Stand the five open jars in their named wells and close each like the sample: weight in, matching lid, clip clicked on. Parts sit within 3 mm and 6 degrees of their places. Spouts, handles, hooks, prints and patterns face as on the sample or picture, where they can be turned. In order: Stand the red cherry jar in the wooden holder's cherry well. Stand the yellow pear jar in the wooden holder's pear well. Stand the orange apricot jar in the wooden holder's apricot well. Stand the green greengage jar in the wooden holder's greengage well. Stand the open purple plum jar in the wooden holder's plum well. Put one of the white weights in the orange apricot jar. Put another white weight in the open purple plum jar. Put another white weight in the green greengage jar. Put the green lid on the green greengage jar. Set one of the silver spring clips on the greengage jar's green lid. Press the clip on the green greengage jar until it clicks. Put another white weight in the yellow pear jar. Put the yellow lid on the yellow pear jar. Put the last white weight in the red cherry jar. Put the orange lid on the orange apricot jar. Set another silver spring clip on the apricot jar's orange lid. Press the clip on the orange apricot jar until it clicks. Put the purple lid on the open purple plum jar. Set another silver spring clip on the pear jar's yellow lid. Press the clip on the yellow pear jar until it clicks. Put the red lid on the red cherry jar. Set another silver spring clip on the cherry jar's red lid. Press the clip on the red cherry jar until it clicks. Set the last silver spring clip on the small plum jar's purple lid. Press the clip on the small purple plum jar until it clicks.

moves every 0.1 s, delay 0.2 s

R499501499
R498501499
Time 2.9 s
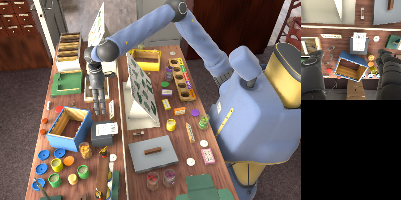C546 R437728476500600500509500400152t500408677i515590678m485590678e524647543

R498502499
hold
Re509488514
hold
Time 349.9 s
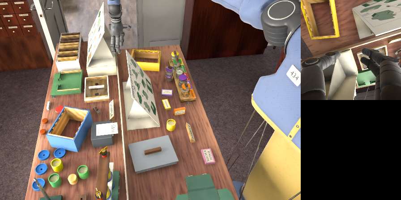C546 R447736591501600500473500404061t500457677i515541678m485541678e545623576

R484527470500501501500
R490518479500501501500
R494512486
R497506493
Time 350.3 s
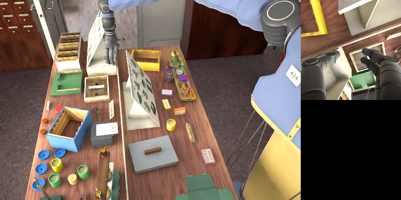C546 R440746580500600500471500404061t500457677i515541678m485541678e538629571

hold
hold
B500500501
B498497507
B496490517
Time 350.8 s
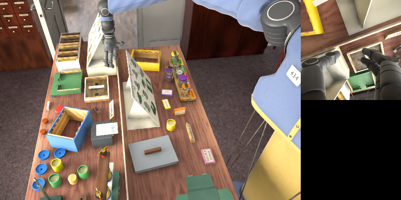C546 R440748578500600500470500404061t500457677i515541678m485541678e538629571

B492483528
B489477538
B487472547
B486468553
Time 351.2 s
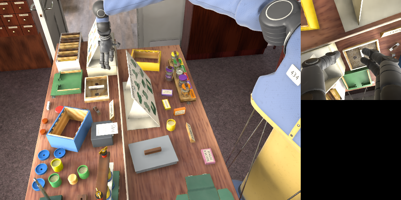C546 R430747570500600500476500403061t500457677i515541678m485541678e525630569

B485466557
B485465559
B486466557
B486468553
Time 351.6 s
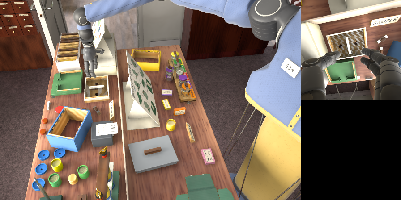C546 R406748549500600500492500400061t500457677i515541678m485541678e500629561

B488473546
B490478537
B493485526
B498491517
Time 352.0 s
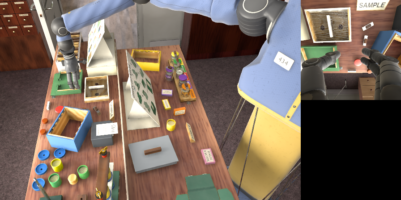C546 R388748525500600500506500400061t500457677i515541678m485541678e481629553

B499494512
B493491519
B485484534
B477477549
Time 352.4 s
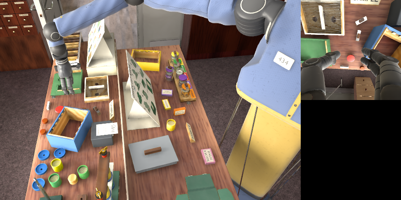C546 R384747516500600500511500401061t500457677i515541678m485541678e476629550

B470472561
B464468570
B463467572
B465470568
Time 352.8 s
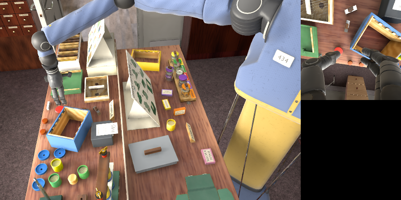C546 R375747490500600500526500403061t500457677i515541678m485541678e460628537

B471475559
B478480547
B484486533
B492494516
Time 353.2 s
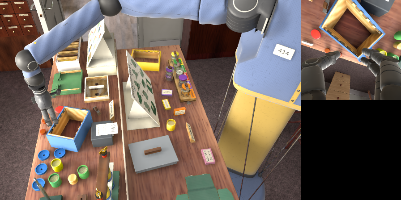C546 R372746456500600501544501410062t500457677i515541678m485541678e446629520

hold
R501499499
hold
hold
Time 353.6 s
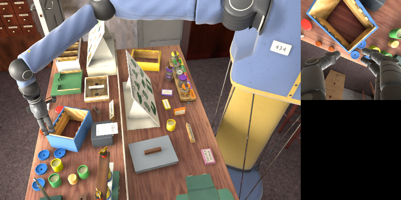C546 R370748449500600500547500412062t500457677i515541678m485541678e444628517

hold
hold
hold
hold
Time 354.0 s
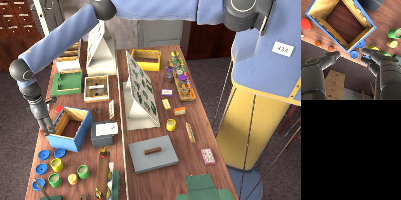C546 R371748449500600500548500412062t500457677i515541678m485541678e445628517

hold
R498502507
R496504516
R493505529500501500500
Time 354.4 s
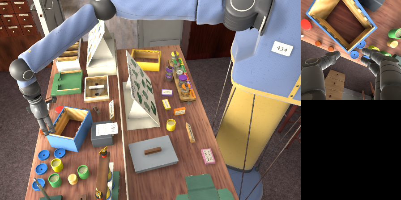C546 R371747449500600500548500412062t500457677i515541678m485541678e445628518

R491506540500502500500
R490508549500504500500
R489509555499506500500
R488509556499506500500
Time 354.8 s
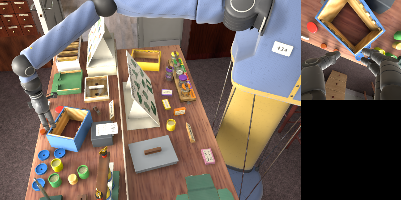C546 R368749462500600501546501411062t500457677i515541678m485541678e446625524

R487509557500506500500
R488510555500506500500
R488513555500506500500
R489522553500506500500
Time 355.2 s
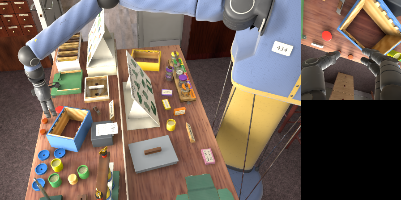C546 R364752485500600500538500407062t500457677i515541678m485541678e448620531

R489532547500506500500
R491541539500505500500
R492545531500504500500
R494541522500503500500
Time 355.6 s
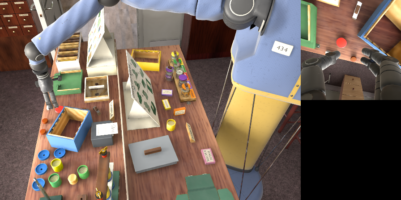C546 R361762506500600500529500404062t500457677i515541678m485541678e448624531

R495534516
R496523509
R498516505
R498508503
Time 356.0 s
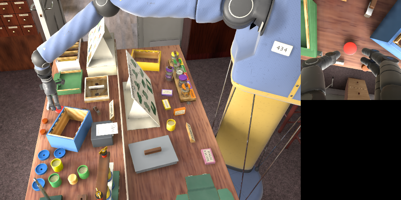C546 R359777515501600500526499403062t500457677i515541678m485541678e448633526

hold
hold
hold
hold
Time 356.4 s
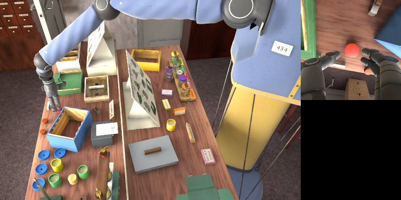C546 R359779515500600500526500403062t500457677i515541678m485541678e448634526

hold
R498503502
R497503503
R496504504
R496504504
hold
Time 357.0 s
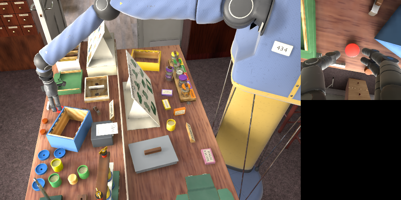C546 R359780516500600500526500404062t500457677i515541678m485541678e448634526

hold
R499504501
R500508500
R501513498
R500518498
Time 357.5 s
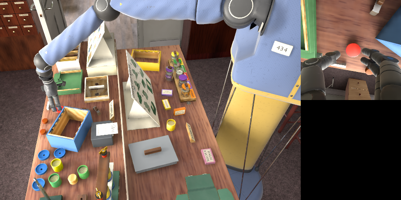C546 R359780516500600500526500403062t500457677i515541678m485541678e448635525

R499520500500500501500
R498518501
R498512502
R498507501
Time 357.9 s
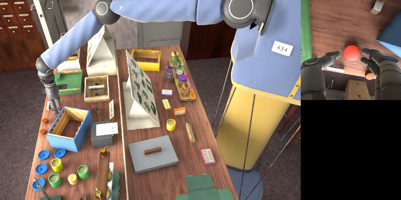C546 R360787515500600500526500404062t500457677i515541678m485541678e448639523

hold
hold
Rt500505500i500495500m500495500
hold
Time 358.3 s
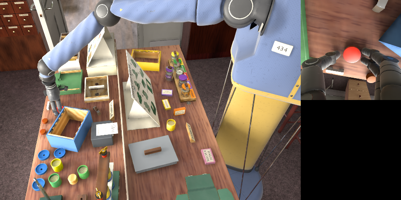C546 R360788515499600500526500403062t500457677i515541678m485541678e448640523

Rt500506500i500495500m500495500
Rt500506500i500495500m500495500
Rt500506500i500495500m500495500
Rt500506500i500495500m500495500
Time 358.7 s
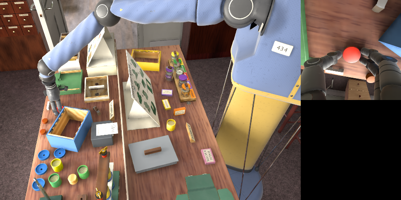C546 R360788515500600500526500403050t500464677i515537678m485536678e448640523

Rt500501500i500495500m500499500
Rt500506498i500496499m500496499
Rt500517495i500489497m500488497
Rt500527490i500481494m500480494
Rt500528490i500479494m500478494
Rt500527490i500479494m500477494
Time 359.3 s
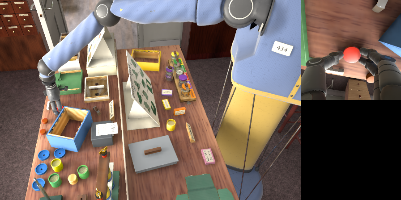C546 R360788515499600500526500403043t500468676i515534678m485534678e448640523

hold
Ri500479494
hold
R498500501
R498496501
R498486501
R498476499
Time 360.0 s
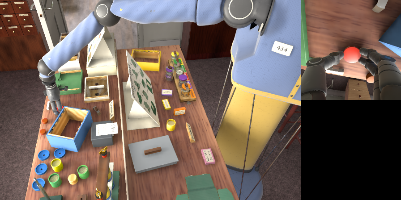C546 R360788515499600500526500404042t500469676i515533678m485533678e448638524

R500464493
R502457486
R503454478
R504457473
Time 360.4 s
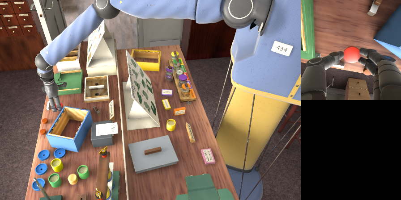C546 R360775513499600500526500403042t500469676i515533678m485533678e448627530

R505465465
R507476457
R508487451
R508495448
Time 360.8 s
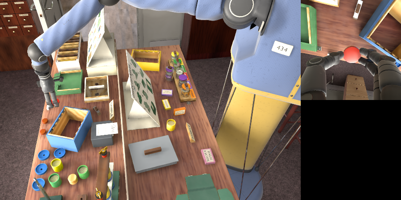C546 R362758500499600500526501403042t500469676i515533678m485533678e449619533

R509500447500499499500
R509501446
R510502447
R509501448
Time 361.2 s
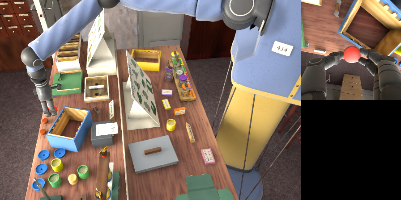C546 R366755477499600500527501404042t500469676i515533678m485533678e447624527

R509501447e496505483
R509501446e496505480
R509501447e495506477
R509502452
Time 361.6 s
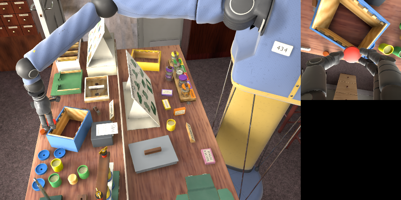C546 R370754456499600501527501404042t500469676i515533678m485533678e445630518

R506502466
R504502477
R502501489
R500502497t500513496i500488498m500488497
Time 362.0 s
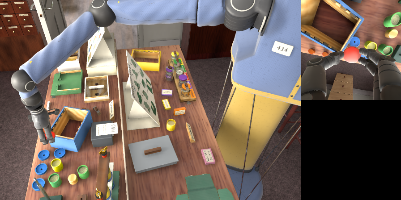C546 R374754437500600500527501404023t500479673i515525676m485525676e444634509

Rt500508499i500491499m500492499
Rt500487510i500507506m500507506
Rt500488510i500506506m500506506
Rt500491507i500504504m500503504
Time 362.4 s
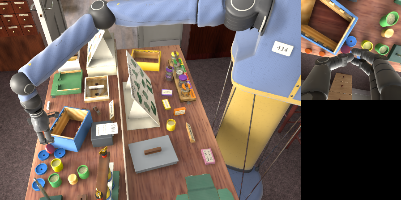C546 R374754435500600500527500404000t500497668i515510673m485509673e443634508

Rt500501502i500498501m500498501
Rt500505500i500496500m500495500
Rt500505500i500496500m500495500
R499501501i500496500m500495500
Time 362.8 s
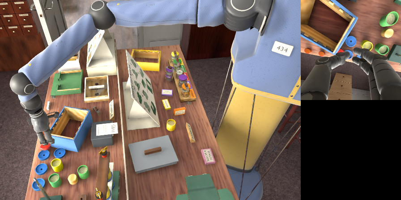C546 R374754435500600500527500404004t500488677i515515678m485513678e443634508

R498501502500502500500t500490500i500505500m500507500
R495502504500506500500t500481500i500515500m500517500
R492503505500511500500t500475500i500523500m500523500
R492503505500515500500t500475500i500525500m500525500
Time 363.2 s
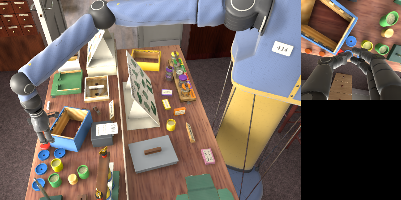C546 R374754435499600500525501403005t500486677i515514678m485513678e443634508

R493503504500518500500i500517500
R494502504500519500500
R495501503500520500500
R495501503499520500500
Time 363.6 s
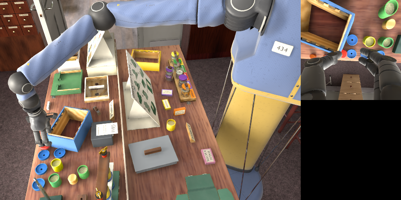C546 R371755437500600501502501400058t500459677i515540678m485539678e443636507

R495502503500520500500
R495503504500519500500
R496503503500519500500
R495502504500519500500
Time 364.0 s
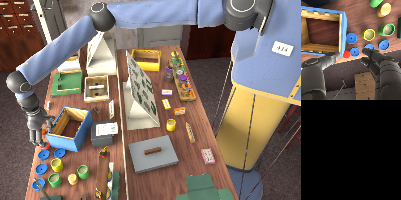C546 R370754438500600501473501404061t500457677i515541678m485541678e443637506

R495502503500519500500
R495502503500519500500
R495502502500519501500
R495502502500519501500
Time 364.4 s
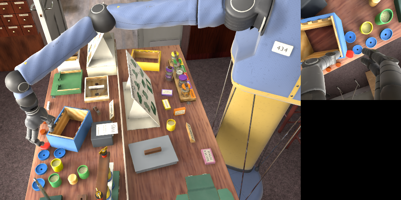C546 R368755439500600501447501415062t500457677i515541678m485541678e444638506

R495503503499520500500
R495503503499519500500
R495502503500519500500
R495502503500519500500
